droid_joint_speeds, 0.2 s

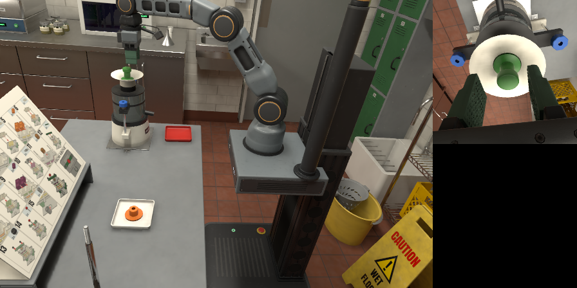R joints 18 31 62 1 87 -18, 562 -162 1167, 0 1 -100, 0 100 1, 50. Torso joints 521. Base. Camera 356 991 1555, -10 -84 -54, -99 6 9

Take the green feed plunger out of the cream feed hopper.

[-0.04, 0.31, -0.18, 0.00, -0.14, 0.04, 0.47, 0.000, 0.000, 0.000, 0.00]
